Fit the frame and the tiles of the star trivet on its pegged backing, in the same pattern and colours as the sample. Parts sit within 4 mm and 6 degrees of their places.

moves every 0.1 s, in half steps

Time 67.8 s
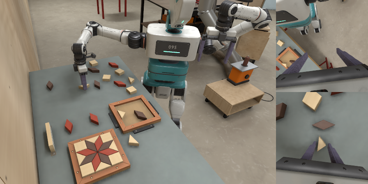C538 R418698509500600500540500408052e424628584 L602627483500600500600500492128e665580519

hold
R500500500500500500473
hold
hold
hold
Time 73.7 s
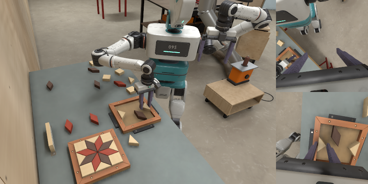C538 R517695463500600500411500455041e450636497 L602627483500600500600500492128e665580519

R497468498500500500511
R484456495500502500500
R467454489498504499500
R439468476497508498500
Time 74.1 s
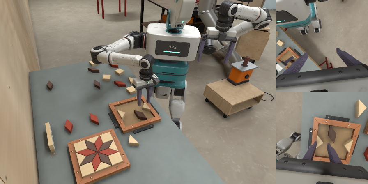C538 R513687462500600499410500456052e448633499 L602627483500600500600500492128e665580519

R413486465497510498500
R394496458497512498500
R385500454494514499500
R380502454494514499500
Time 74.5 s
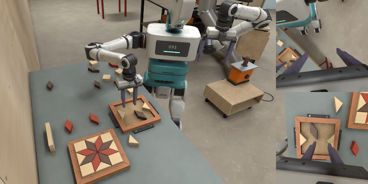C538 R491685453502600496406501465052e438633509 L602627483500600500600500492128e665580519

R379502453494512499500
R379500453494514499500
R380498451493514500500
R380498451493514500500
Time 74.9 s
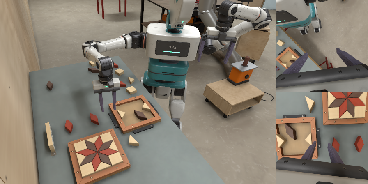C538 R464685442503600491403501474052e433634516 L602627483500600500600500492128e665580519

R379500453494514501500
R380500451494514501500
R382500450493514500500
R386500453492512502500
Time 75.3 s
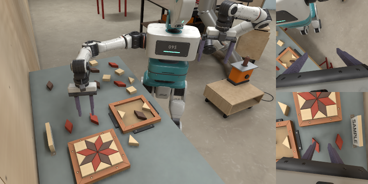C538 R437685432503599487401501485052e434633514 L602627483500600500600500492128e665580519

R395500456492512502500
R421510465494510501500
R447522476496506502500
R472522485
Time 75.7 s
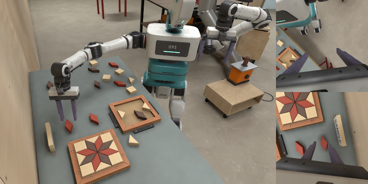C538 R418688425502599483400501492052e440632506 L602627483500600500600500492128e665580519

R491518492
R499512497
hold
hold
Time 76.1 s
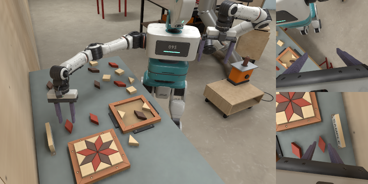C538 R417690424501599483400500492052e441633506 L602627483500600500600500492128e665580519

hold
R499510497500502500500
R499522494
R499528494
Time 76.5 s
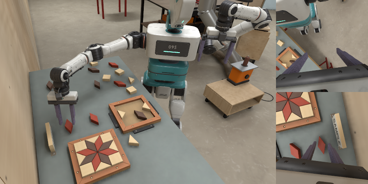C538 R417694423501599483400500493052e441634505 L602627483500600500600500492128e665580519

R500528496
R500522496
R500514496
hold
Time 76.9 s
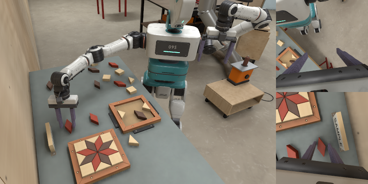C538 R417698422501599483400500493052e442636504 L602627483500600500600500492128e665580519

hold
R500500500500500500473
hold
hold
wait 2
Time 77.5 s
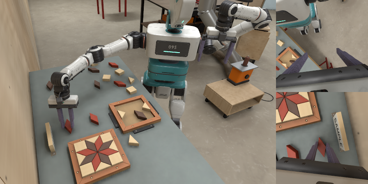C538 R417698422501599483400500493035e443636504 L602627483500600500600500492128e665580519

hold
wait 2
R502484501
R508464503
R529444506500504500500
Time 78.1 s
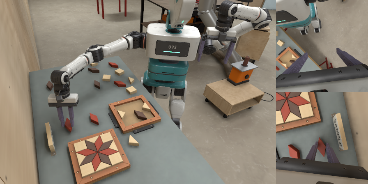C538 R417694422501599483400500493035e442634505 L602627483500600500600500492128e665580519

R554434512500508500500
R584450520500512500500e468482539
R610474524501514498500e474494534
R627490527501516498500
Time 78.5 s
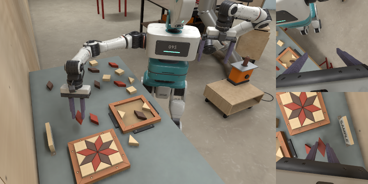C538 R435683426499598482400499502035e436631512 L602627483500600500600500492128e665580519

R633498529501518498500
R636502528501518498500
R634502527502516497500
R635500525502516497500
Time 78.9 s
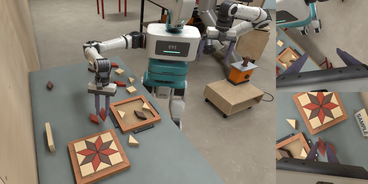C538 R464683433496598483401499515035e436632511 L602627483500600500600500492128e665580519

R635500525499518497500
R629502528501518498500
R616502525501516498500e540494459
R590510518501512498500e534494467
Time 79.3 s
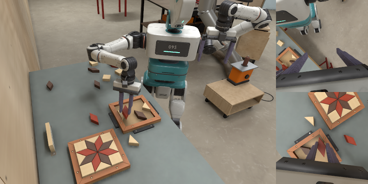C538 R492683439495598483404500528035e444632502 L602627483500600500600500492128e665579519

R561520512501508498500
R532522506
R511518502
hold
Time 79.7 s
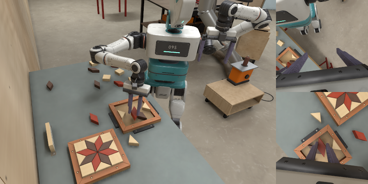C538 R501688440495599484405500531035e448633499 L602627483500600500600500492128e665580519

R500504500
hold
hold
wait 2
R500504500
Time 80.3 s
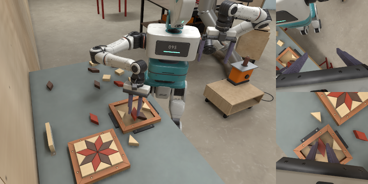C538 R501688440495599484405500531035e448633499 L602627483500600500600500492128e665580519

R500508500
R500510500
R500510500
R500510500
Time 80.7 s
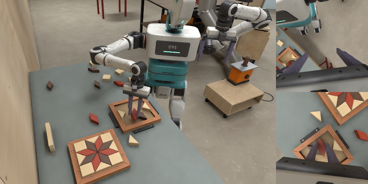C538 R501690440495599484405500531035e448634499 L602627483500600500600500492128e665580519

R500512500
R500512500
R500510500
R500510500
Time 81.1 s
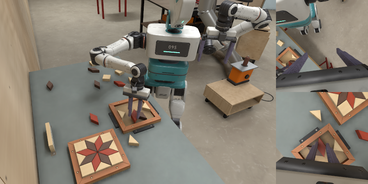C538 R501693440495599484405500531035e448635499 L602627483500600500600500492128e665580519

R500512500
R500510500
R500508500
R500506500499500502510
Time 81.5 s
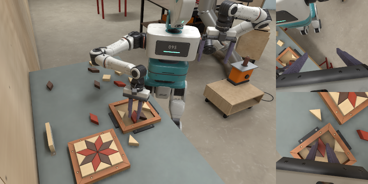C538 R501695440495599484405500531035e447636499 L602627483500600500600500492128e665580519

R500504500500500500506
R500504500500500500500
hold
hold
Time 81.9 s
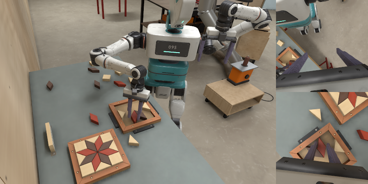C538 R501695440494598484405500531041e447637499 L602627483500600500600500492128e665580519

R500500500
hold
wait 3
R500486500
R497470501500500500511
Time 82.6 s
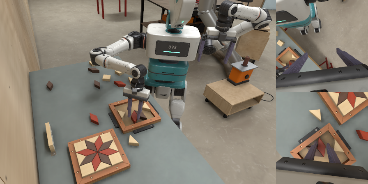C538 R501693440494598483405500531041e447636499 L602627483500600500600500492128e665580519

R489460507
R472462515501498498500
R443476528503496499500
R416492540503494499500
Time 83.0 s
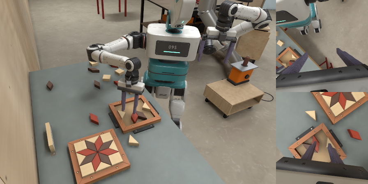C538 R491687445495599484404500529052e442633504 L602627483500600500600500492128e665580519

R397500551506492499500
R383500559506492499500
R379500561504492500500
R379502561504492500500
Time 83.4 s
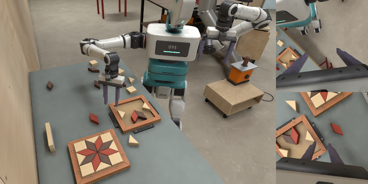C538 R466687458497599487403500523052e428634525 L602627483500600500600500492128e665580519

R379500559506492499500
R379500559506490499500
R380500560506490501500
R380500560506492501500
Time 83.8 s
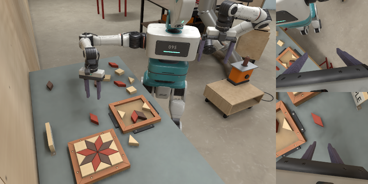C538 R439687471499599490401500516052e421634547 L602627483500600500600500492128e665580519

R379500559504492500500
R378502560504492500500
R378502560504492500500
R379500559506490501500
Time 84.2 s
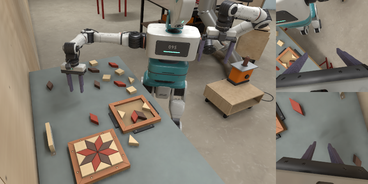C538 R411687484500600493400501510052e420633561 L602627483500600500600500492128e665580519

R380500560506490501500
R380500560506492501500
R378500560504492500500
R379500559503490502500
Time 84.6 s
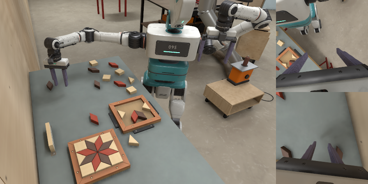C538 R384687498501600496400501503052e420632565 L602627483500600500600500492128e665580519

R383500555505492503500
R394502549505492503500
R420510537503494502500
R445516524503496502500
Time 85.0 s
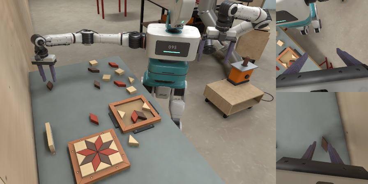C538 R364688508501600499400501498052e420633557 L602627483500600500600500492128e665580519

R469518512
R488516500
R497508498
hold
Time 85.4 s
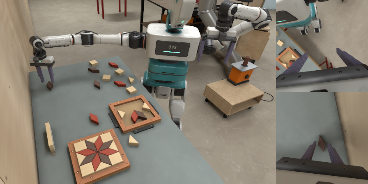C538 R361691509500600500400500498052e420634554 L602627483500600500600500492128e665580519

hold
R500500500
R500502500
R500512500
R501522498
